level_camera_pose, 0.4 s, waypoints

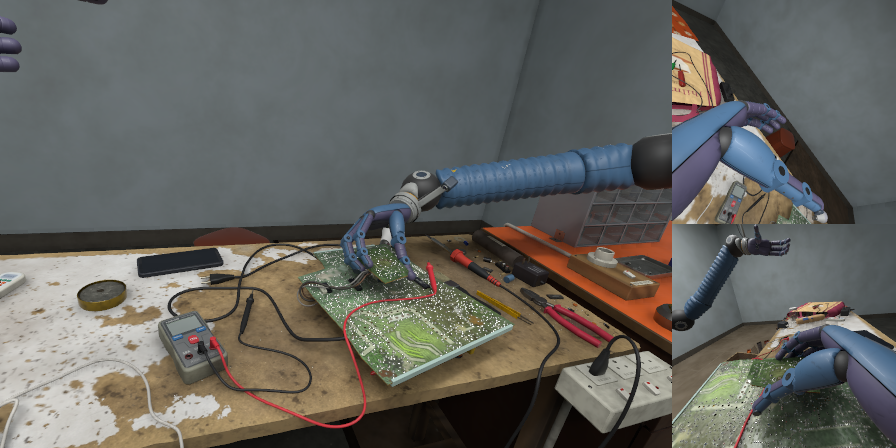R 115 294 554, 1 55 -83, -96 -23 -16, 70, tips 17 -5 143, 23 77 142, 5 84 143, -10 83 138. L -243 -22 342, 44 8 89, 88 -25 -41, 116, tips 15 27 139, 23 -111 142, 6 -111 142, -11 -111 137. Camera 1152, 4 37 93, 100 -10 0
R529573389501555417404477484070t500500500i500500500m500500500r500500500 L439494336544508589588475459116t500500500i500500500m500500500r500500500

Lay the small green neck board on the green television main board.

R533579389502555416404478483056t499521503i499488498m501491498r500496500 L439495336
